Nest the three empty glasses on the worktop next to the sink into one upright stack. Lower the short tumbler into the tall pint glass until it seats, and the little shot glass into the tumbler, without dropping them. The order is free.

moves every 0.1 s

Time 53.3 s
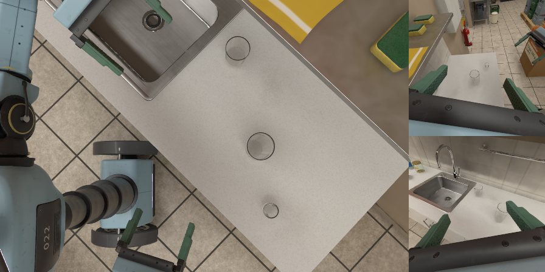C585 R478676224529542586595475480110e462702120 L474633299569548446429532438110e402668354

hold
hold
Le504504500
Le508503499
Le509504499
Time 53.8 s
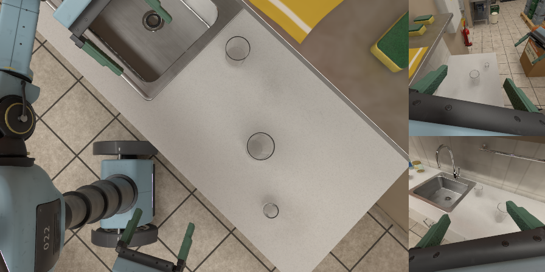C585 R478676224529542586595475480110e462702120 L474633299569548446429532438110e403669354

Le509506499
Le512506498
Le512506498
L502503497500500500460e511507498
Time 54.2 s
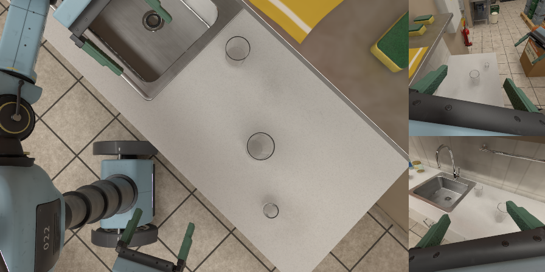C585 R478676224529542586595475480110e462702120 L474633300569548446429532438110e408672353

L506509493500499501460e508505498
L510517488500498503460e504506499
L515526482500497503460e504507498
L519532477500496504460e502505499
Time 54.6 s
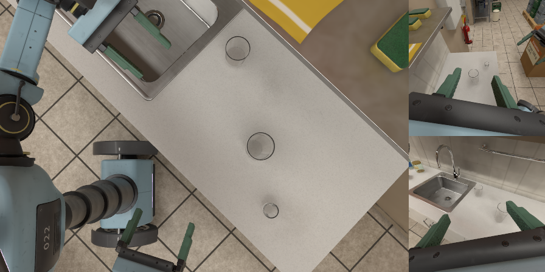C585 R478676224529542586595475480110e462702120 L477638296569550448429530436060e411675352

L522536474500495505460
L522537474499494505461
L521536475499495504500e497487502
L520534477500496504500
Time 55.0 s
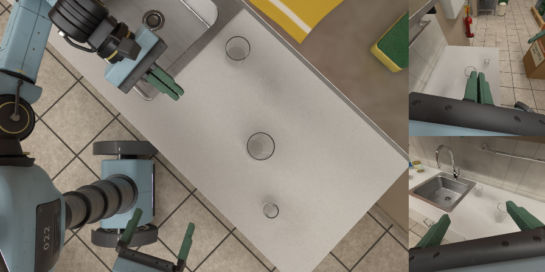C585 R478676224529542586595475480110e462702120 L488657283569556453433524430000e410671353

L521535476500495504500
L523537473500495504500
L523539472500495505500
L522539471500495505500
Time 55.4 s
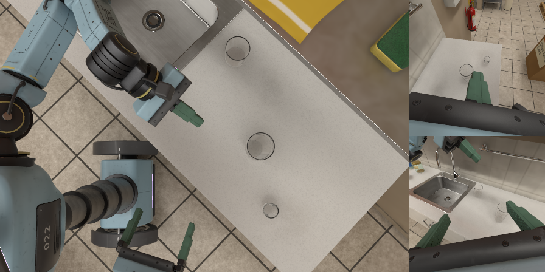C585 R478676225529542586595475480110e462702120 L498673272568560458436520425000e426681347

L522539472499494505500
L523539473499494505500
L523539473500495505500
L523539473500495504500
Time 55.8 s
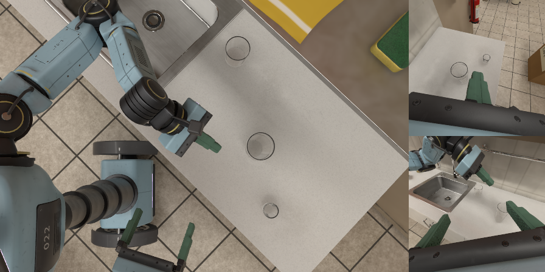C585 R478676224529542586595475480110e462702120 L508690259566565463441514420000e440693335

L522539473500495505500
L522539473500495505500
L523539473500494505500
L523540473500494505500
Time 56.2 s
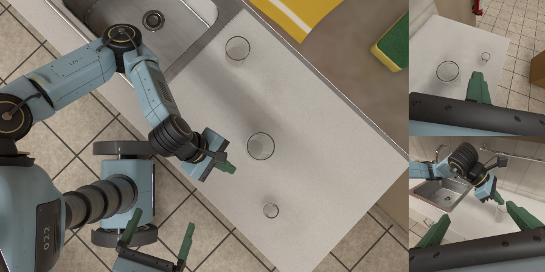C585 R478676224529542586595475480110e462702120 L518708247564570468447509416000e449702322

L523540473500495505500
L523540473500495505500
L522539474499494505500
L522539474499494504500
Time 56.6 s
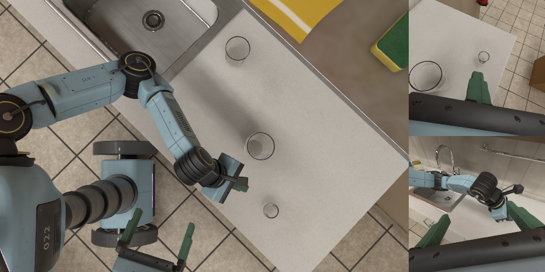C585 R478676224529542586595475480110e462702120 L527723236561574472452506412000e455709307

L523540473500495504500
L523539474500495505500
L522536476499495505500
L519533479499495504500
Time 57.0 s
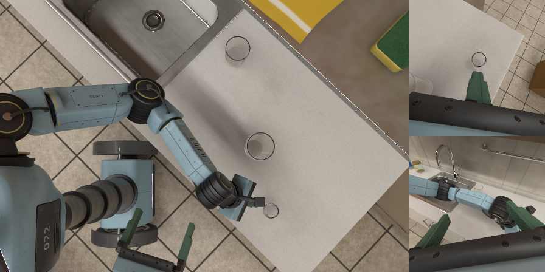C585 R478676224529542586595475480110e462702120 L538742222556579477460502408000e459713290

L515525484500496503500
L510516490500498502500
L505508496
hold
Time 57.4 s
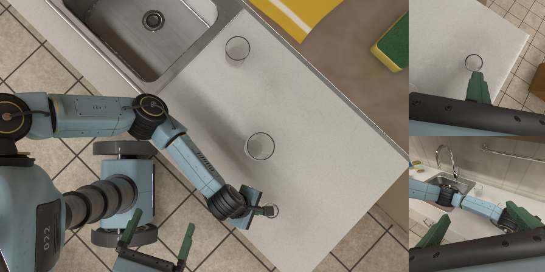C585 R478676224529542586595475480110e462702120 L542750217555581479463500407000e461713282

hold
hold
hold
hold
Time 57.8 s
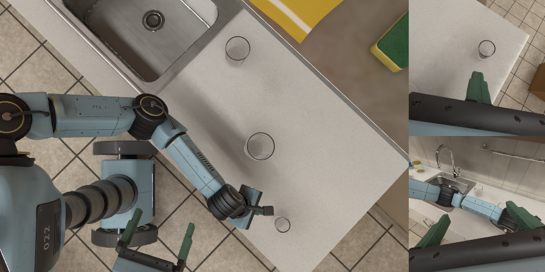C585 R478676224529542586595475480110e462702120 L542750217555581479463500407000e461713282

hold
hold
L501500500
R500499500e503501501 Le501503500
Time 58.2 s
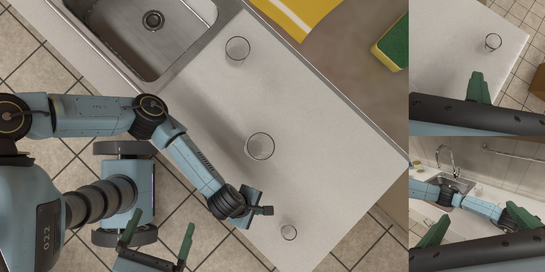C585 R478676224529542586595475480110e462702120 L542750217555581479464500407000e461713282

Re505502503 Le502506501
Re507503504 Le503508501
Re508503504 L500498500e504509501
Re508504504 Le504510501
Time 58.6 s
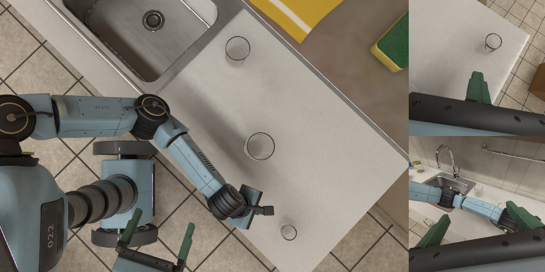C585 R478676224529542586595476480110e465703121 L542750217555581479463500407000e462716282

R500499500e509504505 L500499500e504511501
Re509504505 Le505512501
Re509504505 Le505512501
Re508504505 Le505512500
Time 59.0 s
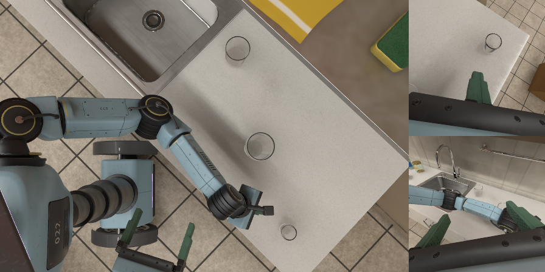C585 R478676225529542586595476480110e468705123 L542750217555581479463500407000e464722283

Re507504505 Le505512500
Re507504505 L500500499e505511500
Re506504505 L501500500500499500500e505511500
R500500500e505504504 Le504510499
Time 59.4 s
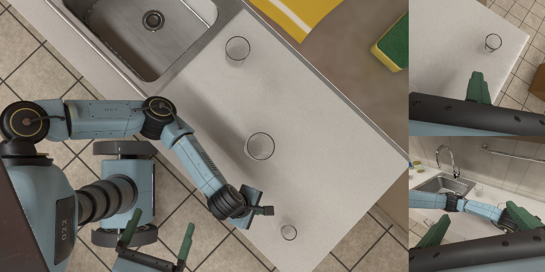C585 R478676225528542586595475481110e471707126 L543750217555581479464500407000e466727283

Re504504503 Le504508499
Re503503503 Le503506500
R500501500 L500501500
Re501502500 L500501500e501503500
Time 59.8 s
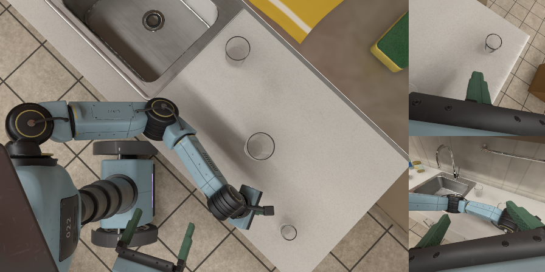C585 R478676224529542586595475481110e473708127 L543750217555581479464500407000e467729283

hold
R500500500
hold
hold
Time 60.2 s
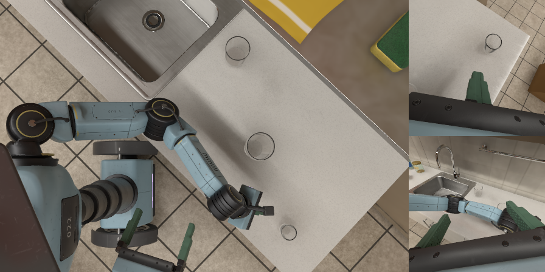C585 R478675224529542586595475480110e473708127 L543750217555581479464500407000e467730283

L507501495500501499500
L515502488499501498500
L524503479499502498500
L531504474499502497500
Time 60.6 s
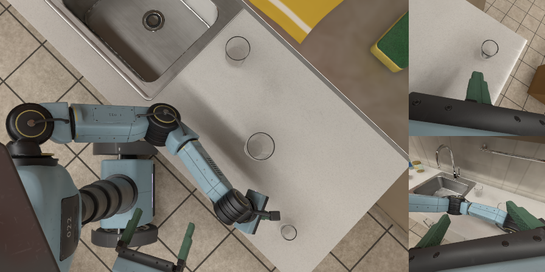C585 R478676225529542586595475480110e473708127 L549751212556580477462500407000e469728277

L533502472498502496500
L531502474498502496500
L524502480499502497500
L516501487499501497500e503484482
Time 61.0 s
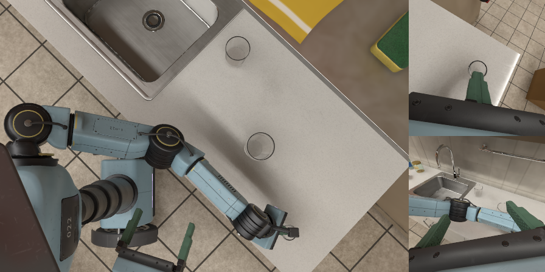C585 R478676224529542586595475480110e473708127 L562753201559577474460500408000e472720261

L508500494e503490493
L502500499500500499500
hold
hold
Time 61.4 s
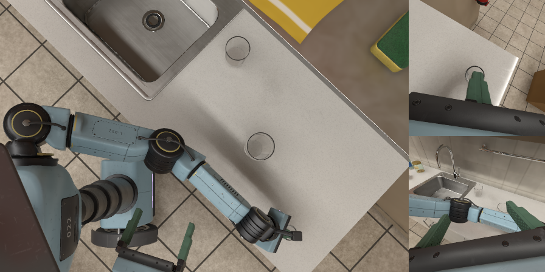C585 R478676224529542586595475480110e473708127 L564753199560575473459500409000e472717260

L505505498
L509510496
L510513495
L509514496
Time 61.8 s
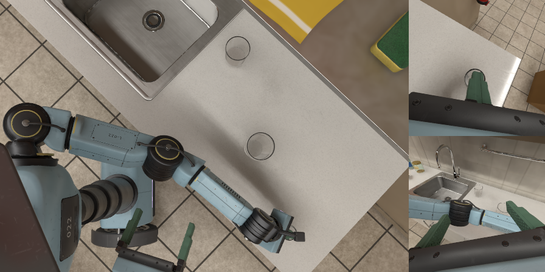C585 R478676225529542586595475480110e473708127 L566756198560575473459500409000e472714254

L506514498
L503512499
L502512500
L501512500
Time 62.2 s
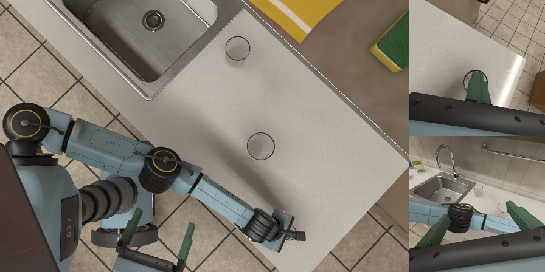C585 R478676225529542586595475480110e473708127 L569762197560575473459500409000e470712246

L500511500
L499509499e497494486
L499506500e497496489
L499503500500500500516e500500497
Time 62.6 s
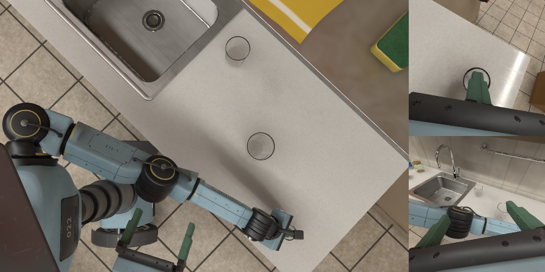C585 R478676225529542586595475480110e473708127 L569766197560575473459500409000e469710242

Le500500498
L501500501
hold
hold
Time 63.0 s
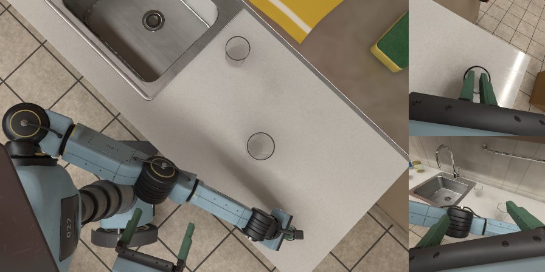C585 R478676224529542586595475480110e473708127 L569766197560575473459500409011e469709241

hold
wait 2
L501491502500498500500e503512513
L501481506500497500500e506518525
L502475519500495500500e509513537
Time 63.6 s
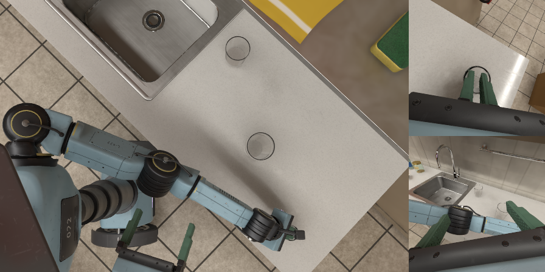C585 R478676224529542586595475480110e473708127 L569762198561575475462500408012e470714247

L502474533500494500500e511507546
L502474542500493501500e508503547
L503473547499492501500
L504473549499492501500
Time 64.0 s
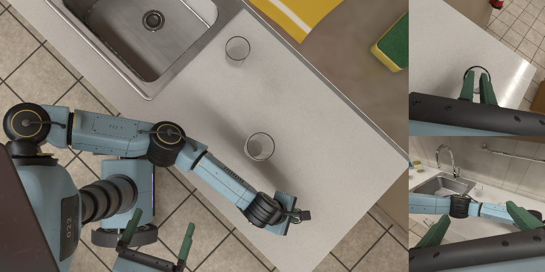C585 R478676224529542586595475480110e473708127 L570751215562576482472500404012e473716266

L504474550500492500500
L503476552500492500500
L501480553500492501500
L500484554500491501500
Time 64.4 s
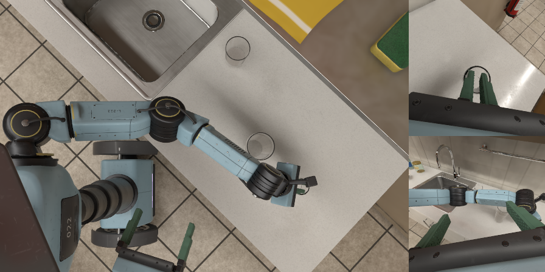C585 R478676225529542586595475481110e473708127 L571740238564576489484500401012e474714282

L499488554500490500500
L498493556500490500500
L497496556500490501500
L494498556500488501500
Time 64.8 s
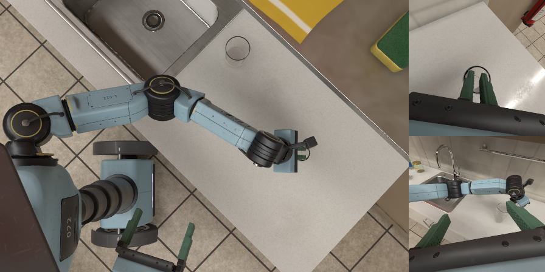C585 R478676225529542586595475481110e473708127 L570737263564577499499499400012e471714296

L491500556500487501500
L486500554500487501500
L481500553500488501500e483508529
L477501551500489501500
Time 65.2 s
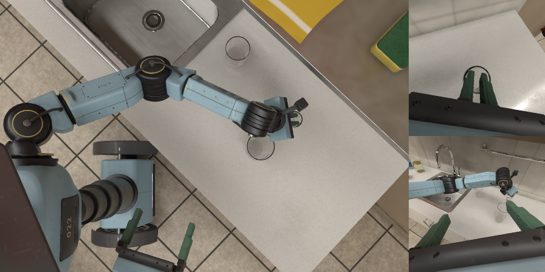C585 R478676225529542586595475481110e473708127 L564737287562578511519499402012e465716310

L474500550500489501500
L472499548500490501500
L470500547500491501500
L468501546500491500500
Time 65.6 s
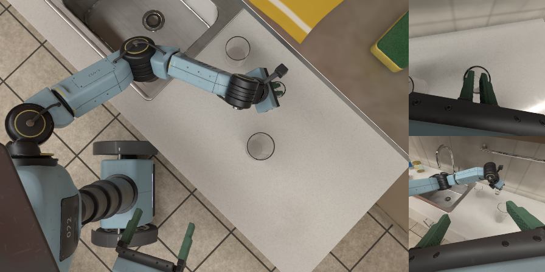C585 R478676225529542586595475481110e473708127 L553736306559578519532499405012e454718324

L467501544500491500500
L468500541500492501500
L471500536500493501500
L478500527500495501500
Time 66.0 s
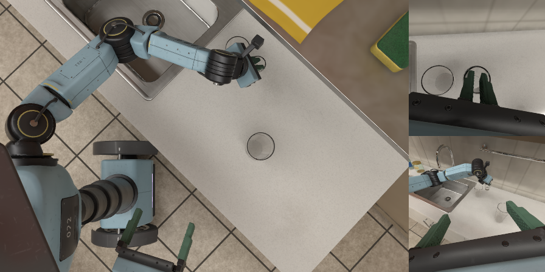C585 R478676225529542586595475481110e473708127 L539737325556578527544500410012e441717336

L486500517500496501500
L493500508
hold
hold
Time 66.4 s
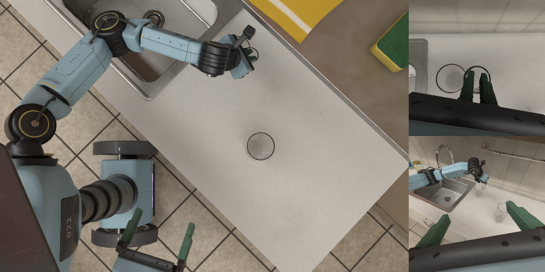C585 R478676225529542586595475481110e473708127 L534737332554579530548500412012e437716339

hold
L497500509
L493501518
L489503527
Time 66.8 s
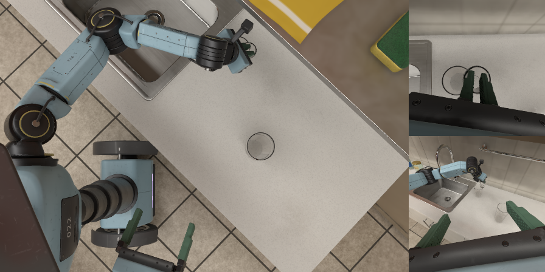C585 R478676224529542586595475481110e473708127 L532737337554579530548500412012e434715341

L488507530
L491517523
L495526511
L498531504
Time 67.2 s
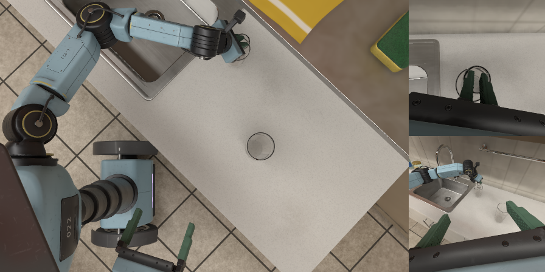C585 R478676224529542586595475480110e473708127 L529746345554579529548500412012e427715344

L499531501
L500528499
L500525499
L500520500
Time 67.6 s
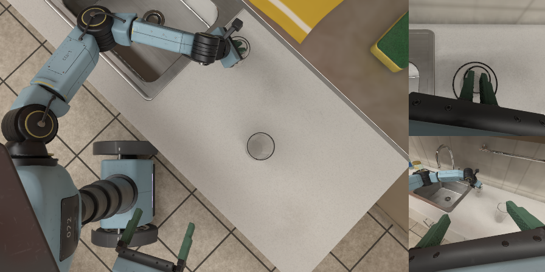C585 R478676225529542586595475480110e473708127 L528758345554579530548500412012e426719344

L500515500
L499512500
L499510499
L500506500
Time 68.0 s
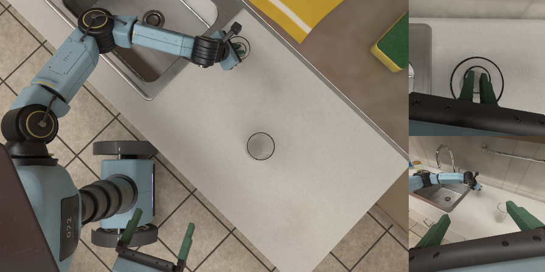C585 R478676224529542586595475480110e473708127 L528763345554579530548500412012e425721343

hold
L500502500
hold
L500502500500500500494
L500502500500500500494
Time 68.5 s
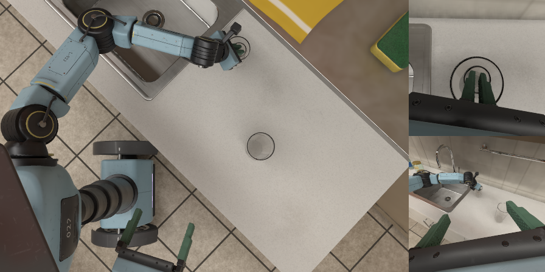C585 R478676224529542586595475480110e473708127 L528763345554578530548500412008e425721343

hold
L500500500500500500495
L500499500
L500492501
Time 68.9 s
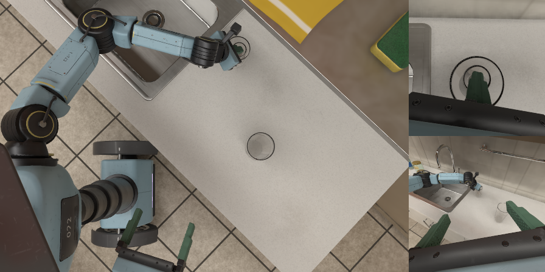C585 R478676224529542586595475480110e473708127 L528763345554579530548500412000e425721343

L500483501
L500476500
L499475499500500500540
L498480498501500499540
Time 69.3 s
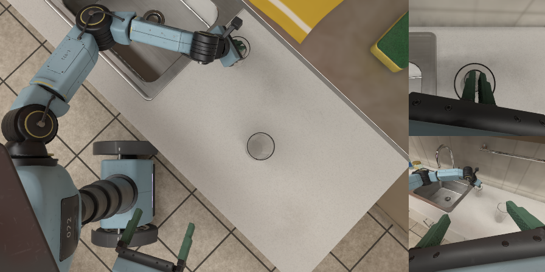C585 R478676224529542586595475480110e473708127 L528753345555578530548500412015e425718344

L498486498501500497540
L499492499501500498540
L499497500500500499540
L500499500500500500540
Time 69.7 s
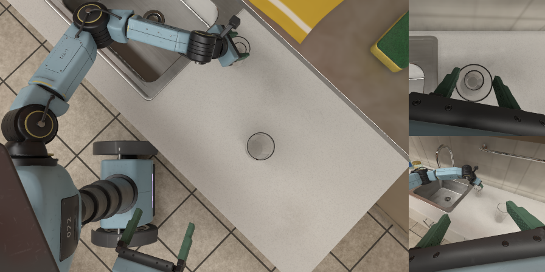C585 R478676224529542586595475480110e473708127 L527750345557577531548500412072e424717345

L500499500500500500535
hold
hold
hold
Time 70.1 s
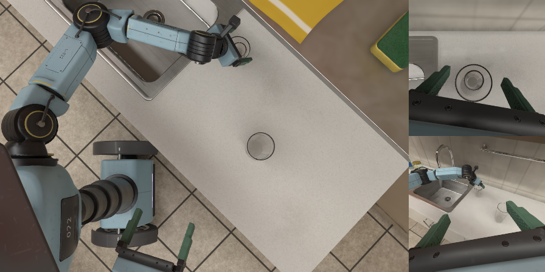C585 R478676224529542586595475480110e473708127 L527749345557577531548500412100e424717345

L500505500500500500496
L500511500
L500514500500500500496
L500515500
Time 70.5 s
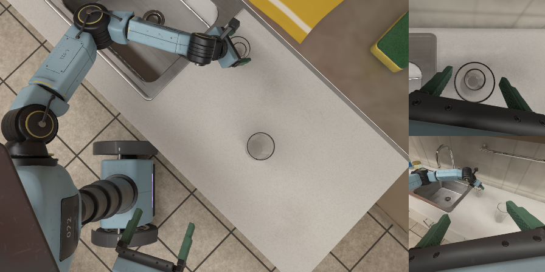C585 R478676225529542586595475480110e473708127 L527754345557577531548500412092e424718345

L500513500
L500510500
L500506500
L500502500
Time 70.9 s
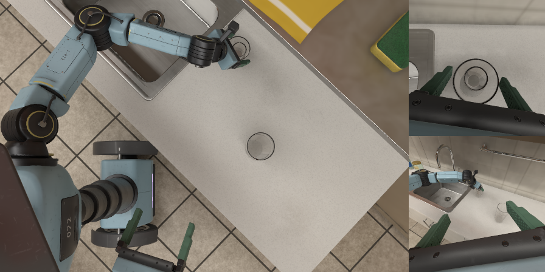C585 R478676224529542586595475480110e473708127 L528758345557577531548500412092e424719344

hold
L500500500500500500496
hold
L500501500500500500496
L500501500500500500496
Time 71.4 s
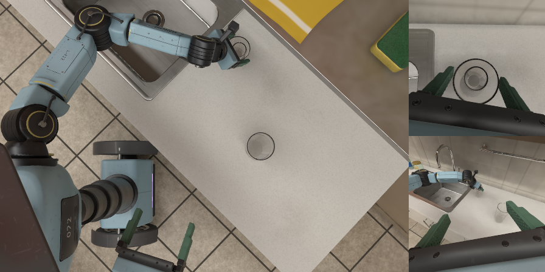C585 R478676224529542586595475480110e473708127 L527758345557576531548500412084e424719344

hold
L500500500500500500496
hold
L500499500500500500496
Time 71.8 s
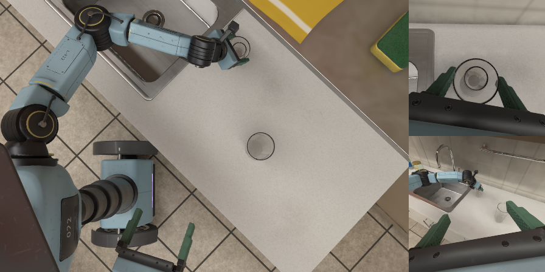C585 R478676224529542586595475480110e473708127 L528758345557577531548500412080e424719344

hold
L500500500500500500496
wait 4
L500490499500501500500
L500479498500502500500
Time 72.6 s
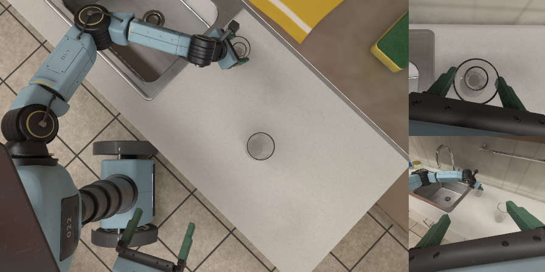C585 R478676225529542586595475480110e473708127 L528756345557577530547500412078e424719344

L501464493500503500500
L501455486500504500500
L502450482501505499500
L502449480500506499500
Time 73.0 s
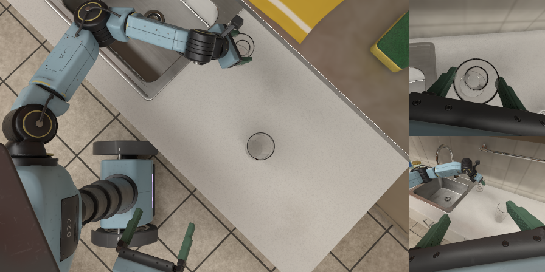C585 R478676225529542586595475480110e473708127 L528739340558577527542500409078e426714345

L502450475500506500500
L502453470500507500500
L503462462500510499500
L503470455500513499500
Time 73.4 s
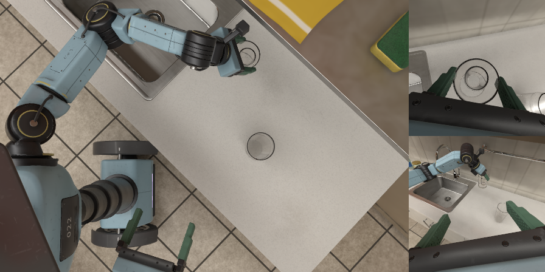C585 R478676225529542586595475480110e473708127 L529718324562577518528500404078e434711342

L503479450500516500500
L503487447500517500500
L503494448500516499500
L502497453500515499500
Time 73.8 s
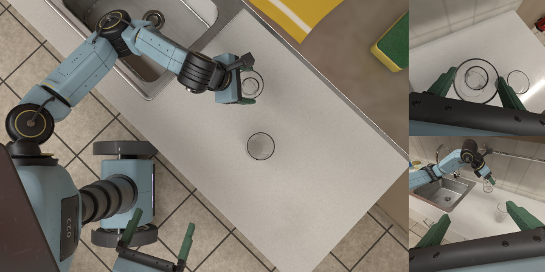C585 R478676224529542586595475480110e473708127 L530713301565576503504500400078e442711337

L501499464500511500500
L501499477499507500500
L500499488
L500499497500501500500
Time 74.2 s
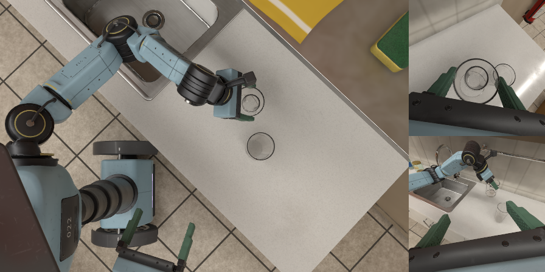C585 R478676225529542586595475480110e473708127 L530713292564576496495500400078e446712334

hold
hold
L503499491500500499500
L506499481500500498500
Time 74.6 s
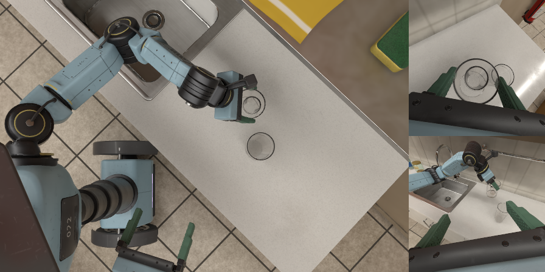C585 R478676225529542586595475480110e473708127 L531713290565576496494500400078e447712333

L511499470500500497500
L515499461500500496500
L517499457500500495500
L516498459500500495500
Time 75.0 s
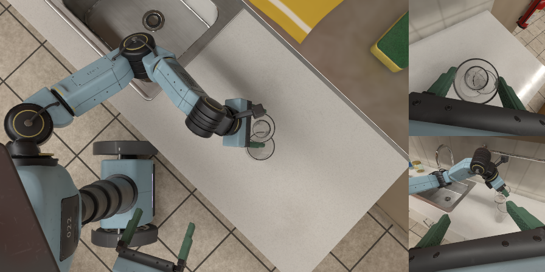C585 R478676225529542586595475480110e473708127 L538713273569572497495500400078e456713323

L511500468500500496500
L507503478500500497500
L504508489
L501511496
